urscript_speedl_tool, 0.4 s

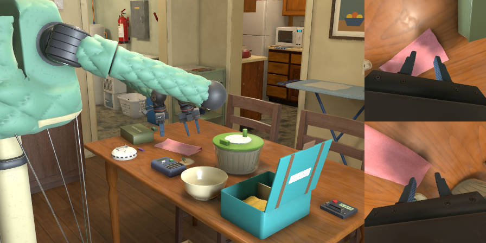R 52 617 1888, 23 97 2, 97 -23 3, 44. L -115 640 1961, 8 100 4, -1 -4 100, 42. Base. Camera 720, 0 28 96, 100 1 0

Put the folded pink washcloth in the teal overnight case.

speedl(in_tool([0.053, -0.013, 0.000, 0.21, -0.19, 0.53]), a=5) # right
rq_move(159) # right
speedl(in_tool([-0.021, -0.042, -0.006, -0.05, -0.06, -0.63]), a=5) # left
rq_move(157) # left
set_base([0.000, 0.000, 0.000])
